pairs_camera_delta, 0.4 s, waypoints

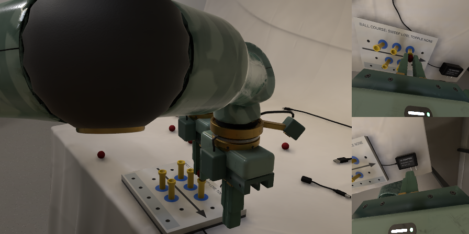R 81 147 548, 0 94 34, 45 30 -84, 0. L 52 106 740, 1 94 35, 45 31 -84, 14. Base. Camera 1168, 0 -94 -34

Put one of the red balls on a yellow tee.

R: position x=+0 y=-1 z=-1 rotation rx=+0.2 ry=-0.3 rz=-0.4 | L: position x=+0 y=+5 z=+4 rotation rx=+0.0 ry=+0.0 rz=-0.1 grip=+16 | base forward=+0 left=+0 turn_left=+0.0
